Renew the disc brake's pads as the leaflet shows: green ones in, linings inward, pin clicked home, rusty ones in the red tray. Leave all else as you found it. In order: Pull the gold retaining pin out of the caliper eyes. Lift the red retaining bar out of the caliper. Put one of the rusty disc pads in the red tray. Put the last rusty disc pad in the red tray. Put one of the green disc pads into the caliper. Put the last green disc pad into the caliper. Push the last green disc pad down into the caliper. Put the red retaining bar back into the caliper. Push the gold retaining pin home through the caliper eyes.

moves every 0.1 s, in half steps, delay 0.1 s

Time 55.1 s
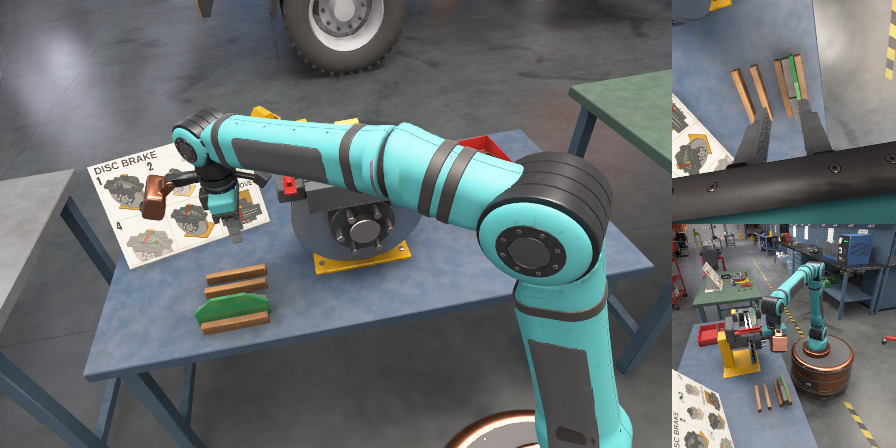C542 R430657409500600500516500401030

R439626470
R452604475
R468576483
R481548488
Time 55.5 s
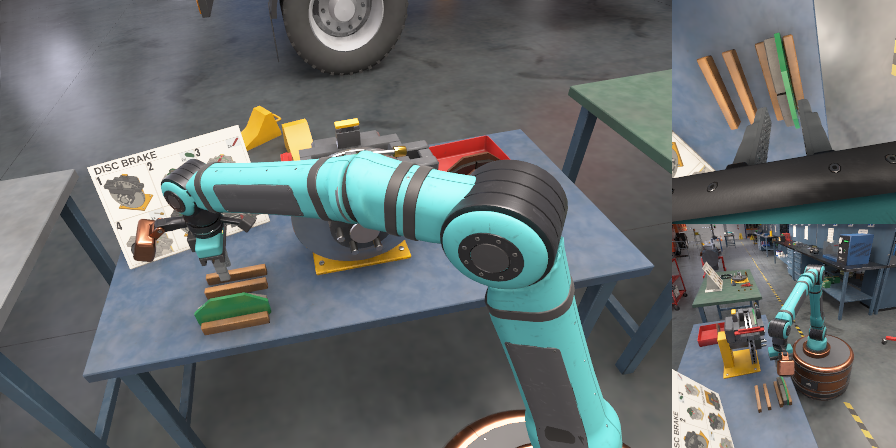C542 R420677404500600500516500401030

R491524493
hold
hold
hold
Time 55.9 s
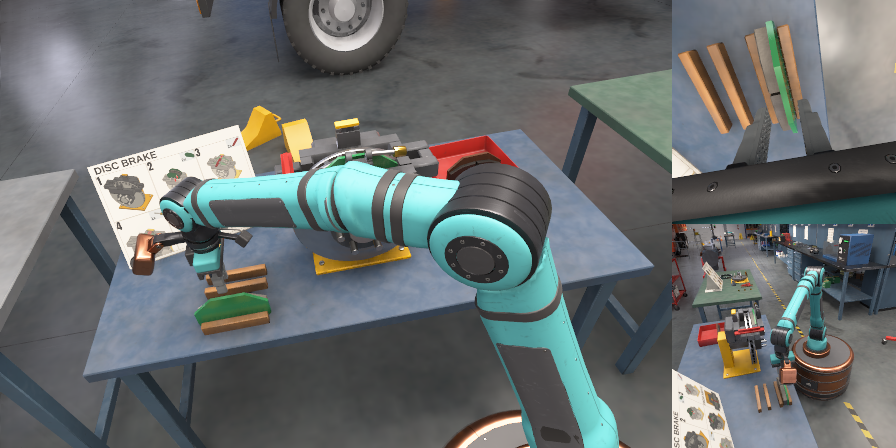C542 R418682403500600500516500401030

hold
hold
hold
R500496500
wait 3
R500518498
R500540496
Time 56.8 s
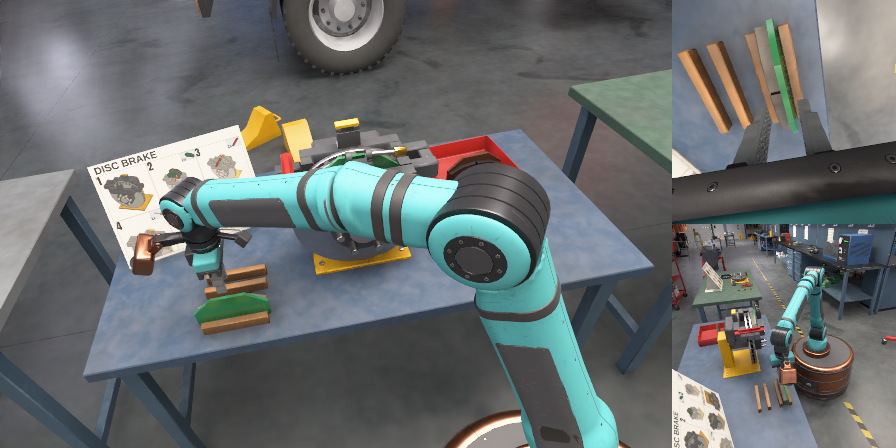C542 R417682404500600500516500401030

R498556496
R500556498
R500550498
R502544498
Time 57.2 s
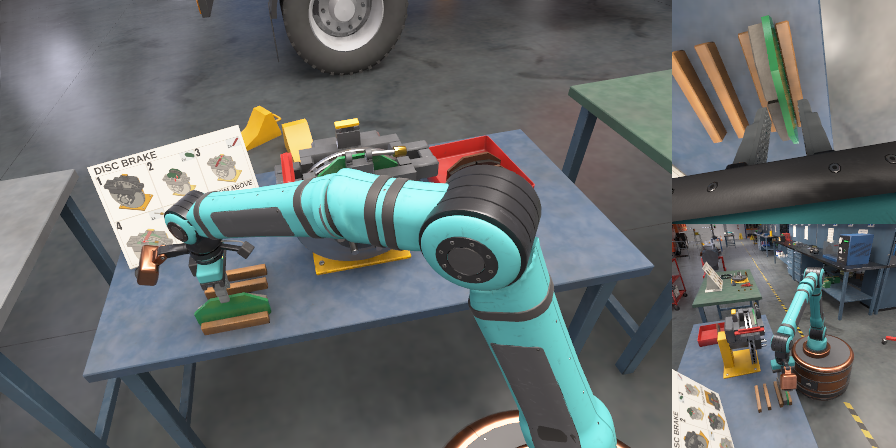C542 R417692403500600500516500401030

R502530498
R502516498500500500470
hold
hold
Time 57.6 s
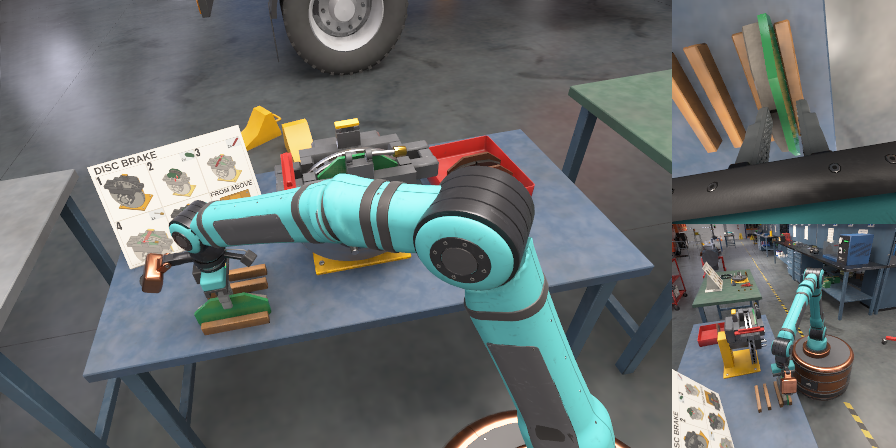C542 R417696403500600500516500401008

hold
R502492498
R502468498
R502436498
R502388500
R502346500502506502500
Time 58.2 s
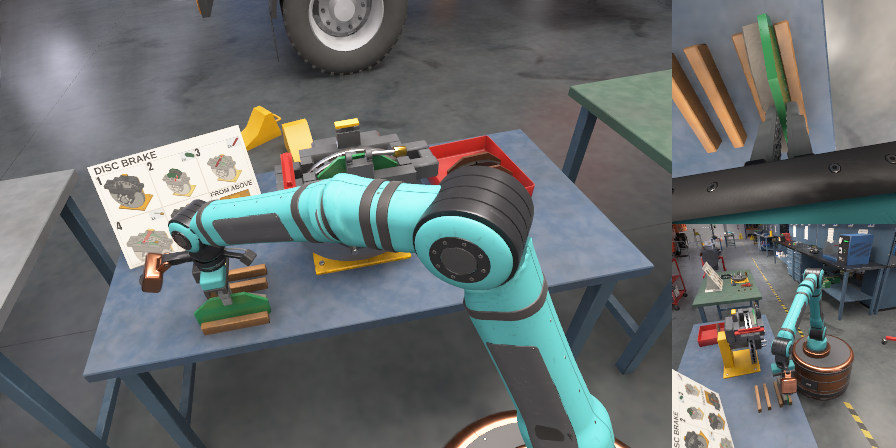C542 R417692403501600499516499401008

R506314503502526502500
R511304507502548502500
R521304514502572502500
R532310521504588502500
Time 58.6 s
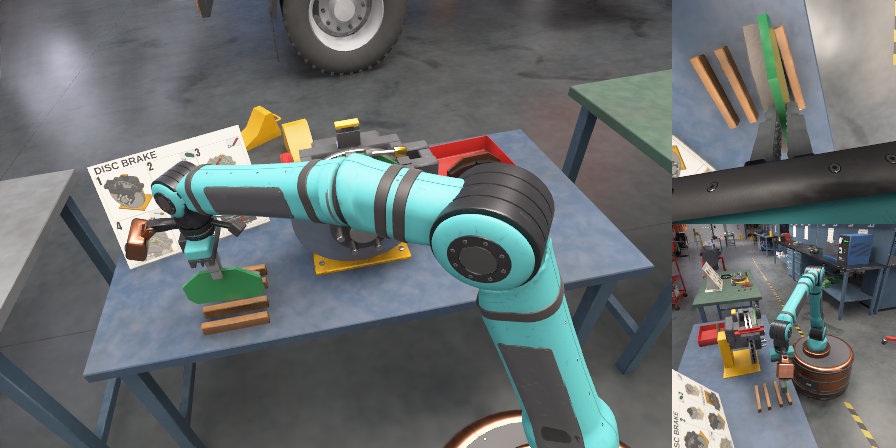C542 R418665404501600499499499400008

R545316531504602502500
R557322538504612500500
R568332547502618500500
R575342552502620500500
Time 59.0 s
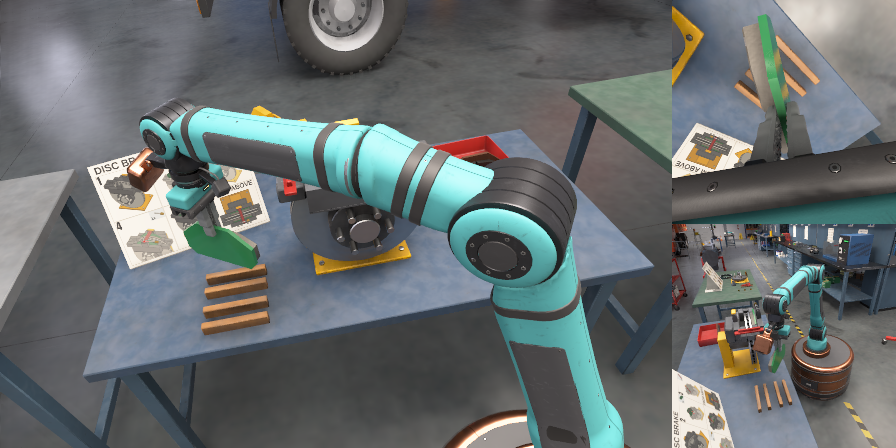C542 R425638409501600499444500417008

R585356557502622500500
R590366561504622500500
R598376566504624500500
R601382570504624500500
